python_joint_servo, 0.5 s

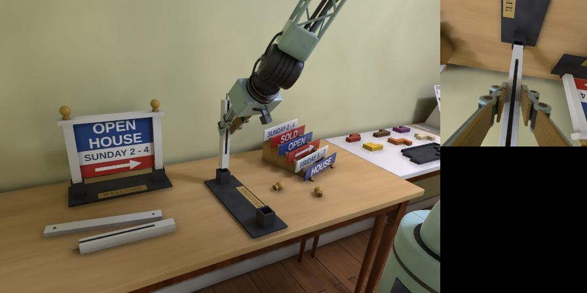R joints 46 17 137 -109 30 144, 370 -590 230, 2 -71 -70, 100 3 0, 27. Torso joints 35. Base. Camera 809 239 566, -41 -82 -40, -90 43 4
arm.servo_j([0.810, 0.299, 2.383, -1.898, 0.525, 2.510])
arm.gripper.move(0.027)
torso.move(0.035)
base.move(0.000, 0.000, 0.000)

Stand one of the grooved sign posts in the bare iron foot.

arm.servo_j([0.810, 0.337, 2.402, -1.983, 0.542, 2.609])
arm.gripper.move(0.001)
